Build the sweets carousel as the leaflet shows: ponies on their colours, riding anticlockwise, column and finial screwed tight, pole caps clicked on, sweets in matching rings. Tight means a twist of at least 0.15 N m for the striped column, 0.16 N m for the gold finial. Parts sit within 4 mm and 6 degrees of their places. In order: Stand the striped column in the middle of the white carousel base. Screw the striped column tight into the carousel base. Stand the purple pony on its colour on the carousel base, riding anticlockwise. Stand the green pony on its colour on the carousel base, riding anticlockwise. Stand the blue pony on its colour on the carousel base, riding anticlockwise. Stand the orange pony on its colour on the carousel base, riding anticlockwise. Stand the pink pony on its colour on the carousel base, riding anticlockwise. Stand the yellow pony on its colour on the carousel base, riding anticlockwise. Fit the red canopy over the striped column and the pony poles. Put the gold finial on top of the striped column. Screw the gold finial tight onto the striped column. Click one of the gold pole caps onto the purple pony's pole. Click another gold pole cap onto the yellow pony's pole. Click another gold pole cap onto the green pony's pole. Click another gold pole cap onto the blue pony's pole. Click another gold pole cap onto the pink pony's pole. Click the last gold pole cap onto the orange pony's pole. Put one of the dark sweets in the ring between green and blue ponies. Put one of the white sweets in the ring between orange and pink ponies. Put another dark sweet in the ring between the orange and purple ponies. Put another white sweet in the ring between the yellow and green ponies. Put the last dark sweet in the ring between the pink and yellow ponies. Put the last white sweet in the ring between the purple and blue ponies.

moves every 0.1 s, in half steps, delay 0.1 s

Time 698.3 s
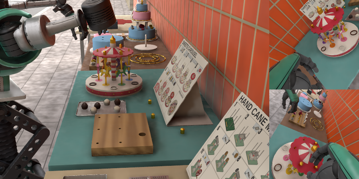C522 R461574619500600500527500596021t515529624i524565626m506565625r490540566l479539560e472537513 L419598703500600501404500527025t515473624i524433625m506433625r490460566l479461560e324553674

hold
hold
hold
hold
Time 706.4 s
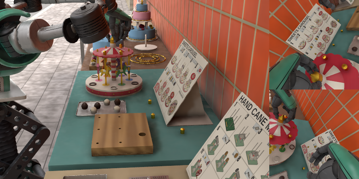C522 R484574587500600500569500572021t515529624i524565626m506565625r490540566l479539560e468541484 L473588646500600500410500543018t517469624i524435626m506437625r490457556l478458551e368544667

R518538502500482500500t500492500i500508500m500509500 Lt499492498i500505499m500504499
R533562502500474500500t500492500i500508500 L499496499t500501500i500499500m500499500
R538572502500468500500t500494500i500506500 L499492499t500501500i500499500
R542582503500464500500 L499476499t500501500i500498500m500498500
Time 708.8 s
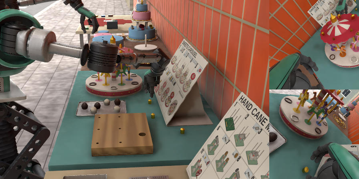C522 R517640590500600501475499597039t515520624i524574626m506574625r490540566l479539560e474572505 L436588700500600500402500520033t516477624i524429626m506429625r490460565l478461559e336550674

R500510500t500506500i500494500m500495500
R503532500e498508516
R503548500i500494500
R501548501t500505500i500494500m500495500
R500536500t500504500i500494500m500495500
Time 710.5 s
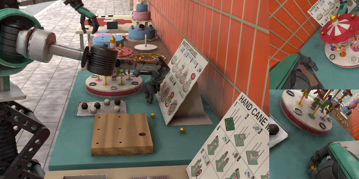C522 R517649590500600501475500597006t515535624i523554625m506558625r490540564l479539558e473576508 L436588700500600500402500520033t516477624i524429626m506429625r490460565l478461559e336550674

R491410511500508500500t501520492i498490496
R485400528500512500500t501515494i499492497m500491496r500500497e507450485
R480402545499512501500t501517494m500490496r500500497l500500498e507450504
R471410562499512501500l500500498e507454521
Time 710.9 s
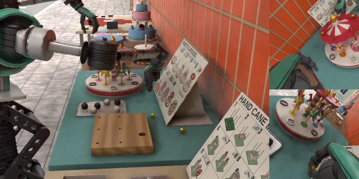C522 R516633593501600501480499598005t516536624i524553625m506559625r490540560l480539555e475569504 L436588700500600500402500520033t516477624i524429626m506429625r490460565l478461559e336550674

R465420573499512501500t501516494i498493497m499491496r500501497l500501498e504462533
R462430579500512500500e502464540
R462430582500512500500l500501499
R462430582500512500500
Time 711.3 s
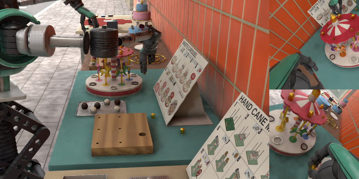C522 R510616607500600500488500599005t515536624i524553625m506559625r490541557l479540552e476560510 L436588700500600500402500520033t516477624i524429626m506429625r490460565l478461559e336550674

R464430583500512500500r499501499l500501499
R462432582501512499500
R462432582501512499500e486460563
R462430582501512499500r500502499l500501500e481454566
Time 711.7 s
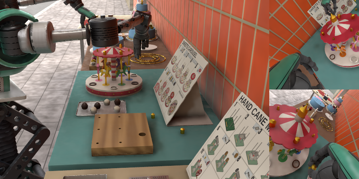C522 R503603623500600500496500600005t515536624i524553625m506559625r490541556l479541551e475554521 L436588700500600500402500520033t516477624i524429626m506429625r490460565l478461559e336550674

R462432582501512501500
R464448580500512500500
R466468575500512500500
R478498549501508499500t500517494m500490495
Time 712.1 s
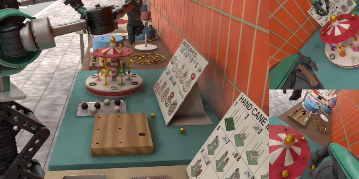C522 R495590639500600500505500600005t515536624i524553625m506559625r490543556l478542551e470546536 L435588700500600500402500520033t516477624i524429626m506429625r490460565l478461559e336550674

R490520521501506499500t501520493i498492497m500489495
R500522503t500517494i498493497m500490495
hold
R501500499
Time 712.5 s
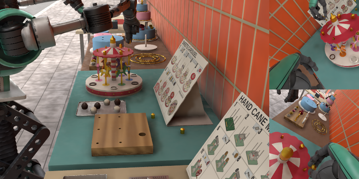C522 R492591646500600500509500600005t515536624i524552625m506559625r490543556l478542551e468547542 L436588700500600500402500520033t516477624i524429626m506429625r490460565l478461559e336550674

Rt501518493m500489495
hold
R500502500
R499506501499500499500
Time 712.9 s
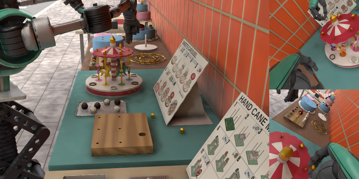C522 R492592646500600500509500600005t515535624i524552625m507559625r490543556l478542551e468547541 L436588700500600500402500520033t516477624i524429626m506429625r490460565l478461559e336550674

R496510504497500497500
R494510506
R496510504497500497500
R497510500
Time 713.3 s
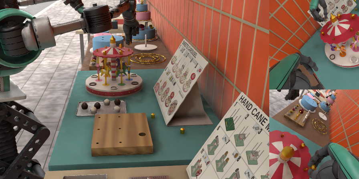C522 R492593647501600499509501600005t515535624i524552625m507559625r490543556l478542551e467547542 L436588700500600500402500520033t516477624i524429626m506429625r490460565l478461559e336550674

R499510499
R500512500
R500512500
R500512500
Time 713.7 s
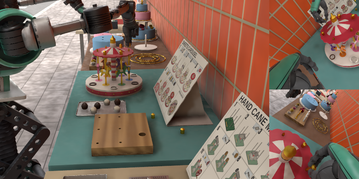C522 R492596647502600498509502600005t515535624i524552625m507559625r490543556l478542551e467548543 L436588700500600500402500520033t516477624i524429626m506429625r490460565l478461559e336550674

R500512500
R500512500t502518493i498494498
R499512499
R499512499
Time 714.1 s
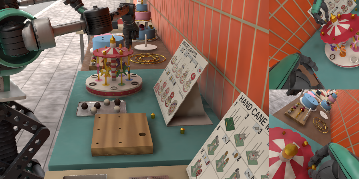C522 R492598647502600498509502600005t515536624i524552625m507559625r490543556l478542551e467549543 L436588700500600500402500520033t516477624i524429626m506429625r490460565l478461559e336550674

R500512500e499496499
R500510500e499496499
R500510500
R499512499
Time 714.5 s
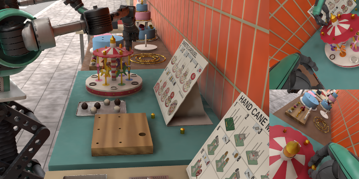C522 R492601647502600498509502600005t515536624i524553625m507559625r490543556l478542551e467549543 L436588700500600500402500520033t516477624i524429626m506429625r490460565l478461559e336550674

R499516499t502519493m498488494
R500518500t502521492i498493497m498486493
R501522499t502523491i498492497m499486493
R501524499
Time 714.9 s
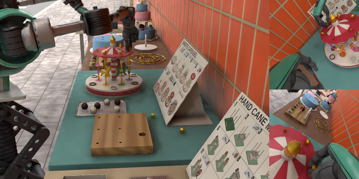C522 R491602647503600499509501600004t515536624i523552625m505558624r490543556l478542551e468550543 L435587699500600500402500520033t516477624i524429626m506429625r490460565l478461559e336550674

R501502501500500500500
R501500501
hold
hold
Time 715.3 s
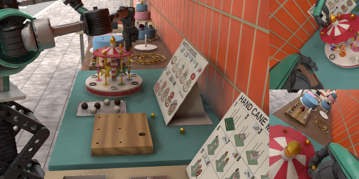C522 R491601647503600499509500600004t516536624i523551625m506558624r490543556l478542551e468550543 L435588700500600500402500520033t516477624i524429626m506429625r490460565l478461559e336550674

hold
R501504499
Rt501522491i499495498m499487494
R500502497499500501500t500511496i499497499m499494497
Rt500499500i500501500m500500501
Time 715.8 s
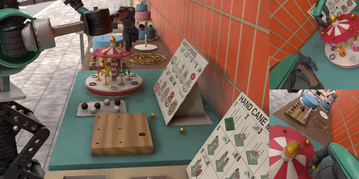C522 R491601647503600499509500600004t516536624i523551625m507558624r490543556l478542551e468550542 L435588700500600500402500520033t516477624i524429626m506429625r490460565l478461559e336550674

R501502499m500501500
Rt500499500i500502500m501502500
Rt500499500i500502500m500502500
Rt500497500i500504500m500503500
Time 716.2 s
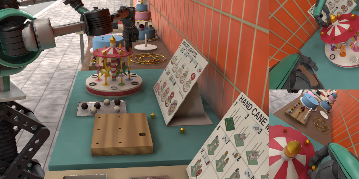C522 R491601647502600499509501600007t515533624i523552625m506559625r490543556l478542551e468550542 L436588700500600500402500520033t516477624i524429626m506429625r490460565l478461559e336550674

Rt500491500i500514500m500510500r500499502l500500502
Rt500486500i500524500m500515500r500498506l501498505
Rt500486500i500519500m500511500r500498504l500499503
Ri500513500m500505501r500497504l501498505
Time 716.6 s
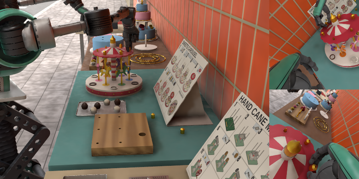C522 R492602647502600499509501600026t515526624i523565625m507569625r490542558l478541553e468550542 L436588700500600500402500520033t516477624i524429626m506429625r490460565l478461559e336550674

Rt500498500r500498504l500499504
Rt500501500i500500501
Ri500498501
R500498500i500497501r500501502l501500501
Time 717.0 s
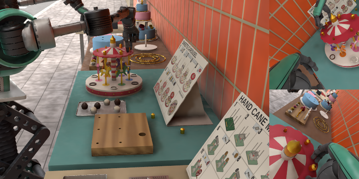C522 R491602647502600499509501600042t515518624i523577625m506574625r490539564l478539558e468550542 L436588700500600500402500520033t516477624i524429626m506429625r490460565l478461559e336550674

R500486500i500497500
R499466499i500497500
R500438492500498500500
R505418479500494500500i501500500r500500501
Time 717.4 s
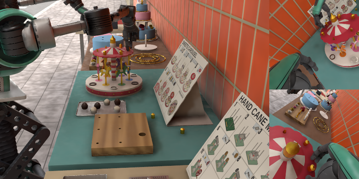C522 R492599647502600499509501600040t515519624i523574626m507574626r490540565l479539559e468549543 L436588700500600500402500520033t516477624i524429626m506429625r490460565l478461559e336550674

R515436452500492500500e513472462
R524482421500490500500i500501500e528492428
R531528400499490501500e532510404
R532550396500490503500
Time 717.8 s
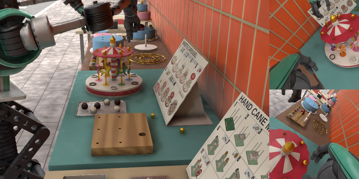C522 R494588639503600499505501600040t515519624i524574626m507574626r490540566l479539559e470544534 L435588700500600500402500520033t516477624i524429626m506429625r490460565l478461559e336550674

R530560399500490503500
R530562401500490503500
R530562401499490501500
R530562401499490501500e501528418
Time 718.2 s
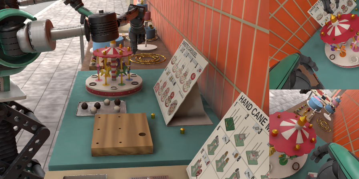C522 R500599618502600500498500600040t515519624i524574626m507574626r490540566l479539559e475551515 L436588700500600500402500520033t516477624i524429626m506429625r490460565l478461559e336550674

R528562400499490501500
R528560400500490503500
R528560403500490503500
R528560403499490501500
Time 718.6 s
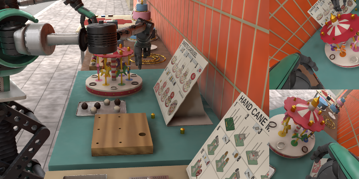C522 R506611599501600499491501600040t515519624i524574626m507574626r490540566l479539559e475557499 L436588700500600500402500520033t516477624i524429626m506429625r490460565l478461559e336550674

R528560403499490501500e485520445
R530562401499490501500
R530560401500490500500
R530560401500490500500
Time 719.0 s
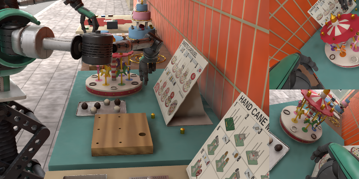C522 R511621581501600499485501599040t515519624i524574626m507574626r490540566l479539559e472562488 L436588700500600500402500520033t516477624i524429626m506429625r490460565l478461559e336549674

R528558403499490501500
R528558406499492501500
R522548423499492501500
R516534442500494500500
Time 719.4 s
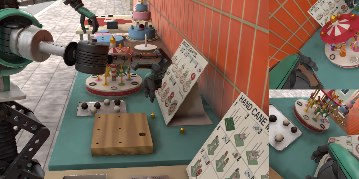C522 R517635559500600499477501597040t515519624i524574626m507574626r490540566l479539559e469566480 L436588700500600500402500520033t516477624i524429626m506429625r490460565l478461559e336550674

R509518469
hold
hold
hold
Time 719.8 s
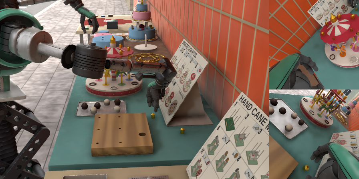C522 R520640551500600499474501597040t515519624i524574626m507574626r490540566l479539559e467568478 L436588700500600500402500520033t516477624i524429626m506429625r490460565l478461559e336550674

R499512504t500503501i500496500m500496500e504498507
R498526507t500504501i500494500m500494500e506502511
R498538507t500505500i500494500
R499542504t500506500i500494500m500494500
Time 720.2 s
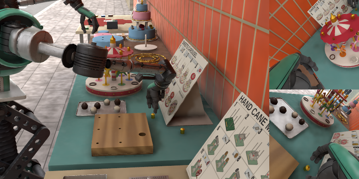C522 R519642552500600499475501597035t515521625i524571626m507571626r490540566l479539559e468568480 L436588700500600500402500520033t516477624i524429626m506429625r490460565l478461559e336550674

R499536501t500506500i500494500m500494500
R500524500i500494500m500494500
R500512500t499505500i500493500m500494500
Rt499506500i500493500m500494500
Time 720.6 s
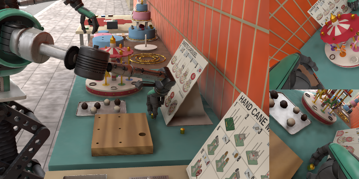C522 R519649553500600499475501597021t516528625i524563626m507564626r490540566l479539559e469571482 L436588700500600500402500520033t516477624i524429626m506429625r490460565l478461559e336550674

Rt500506500i500493500m500494500
Rt500506499i500493499m500494499
Rt500502499i500496499m500498499
Rt501512496i499495497m499495497r500500499l500500499
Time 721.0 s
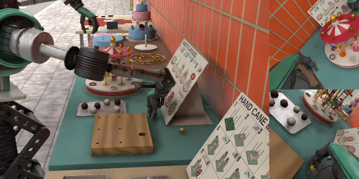C522 R519650553500600499475501597011t515532625i524557626m507558626r490540566l479539559e469571482 L436588700500600500402500520033t516477624i524429626m506429625r490460565l478461559e336550674

Rt502522492i498492496m499491495r500500497l500500497
R500488500t504528489i497488495m499488494
R499470501r500500497
R494444508t504524490r500500497l501501498
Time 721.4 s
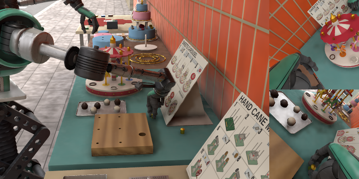C522 R519649553500600499475501597006t514535624i524555625m506557625r490540564l479539557e468571482 L436588700500600500402500520033t516477624i524429626m506429625r490460565l478461559e336550674

R486424520t504523491i497487495r500500497l501501498
R471418539m499487494r500500497l501501498
R454428562r500500497l500500498e503472500
R444440577e508474511
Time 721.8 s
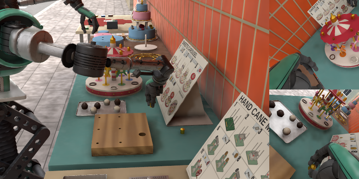C522 R517636557500600499475501597005t514536624i524555625m506557625r490540561l479540555e468567479 L436588700500600500402500520033t516477624i524429626m506429625r490460565l478461559e336550674

R438444583r500501497l500500498
R438446583
R439444584
R441446583r499501499l500501499
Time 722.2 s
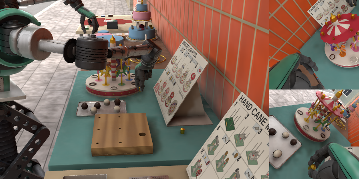C522 R506626570500600499475501597005t514536624i524555625m505557625r491540558l479540553e469562481 L436588700500600500402500520033t516477624i524429626m506429625r490460565l478461559e336549674

R438446583501500501500e515478538
R440444581
R440446581r500502499
R441446583
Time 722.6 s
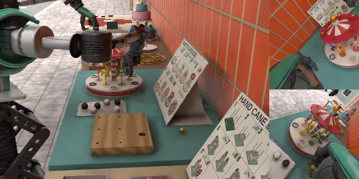C522 R493614589500600499475501597005t514536624i524555625m505557625r490541557l478541551e472558489 L436588700500600500402500520033t516477624i524429626m506429625r490460565l478461559e336550674

R439446584e512472561
R439444584e509468567
R440444581e506468572
R440444581e502468574
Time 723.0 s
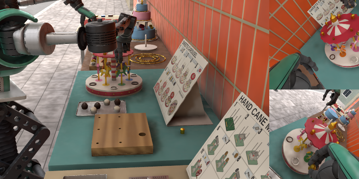C522 R481603606500600499475501597005t514536624i524555625m505557625r490543556l478541551e475553501 L436588700500600500402500520033t516477624i524429626m506429625r490460565l478461559e336550674

R440448581500500500500
R439446584
R441446583t505523491i496487494m500488493
R438446583e481464583
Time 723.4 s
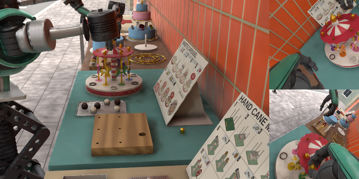C522 R469592623500600499475501597005t514536624i524555625m505557625r490543556l478541551e474547516 L436588700500600500402500520033t516477624i524429626m506429625r490460565l478461559e336550674

R438450583
R442478578
R452522566
R468552545
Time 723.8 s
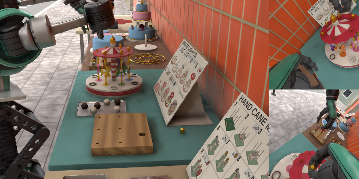C522 R457583639500600499474501597006t515535624i523556625m506557625r490543556l478541551e470542533 L435588700500600500402500520033t516477624i524429626m506429625r490460565l478461559e336549674

R484552521
R496534504
R499516499
hold
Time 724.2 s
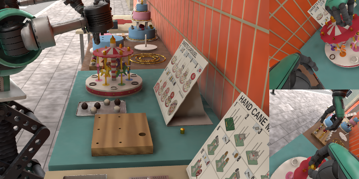C522 R452592645499600499475501597006t515535624i523556625m506556625r490543556l478541551e469546539 L436588700500600500402500520033t516477624i524429626m506429625r490460565l478461559e336550674

R500500500
hold
R501500499
R499504496503500497500
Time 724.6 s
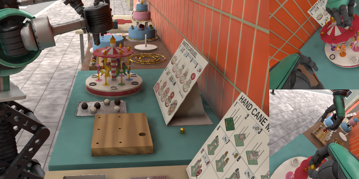C522 R452593645500600499475501597006t515535624i523556625m506556625r490543556l478541551e469546539 L436588700500600500402500520033t516477624i524429626m506429625r490460565l478461559e336550674

R496508496504500496500e503494489
R497510497504500496500e502492493
R499510499
R499510499
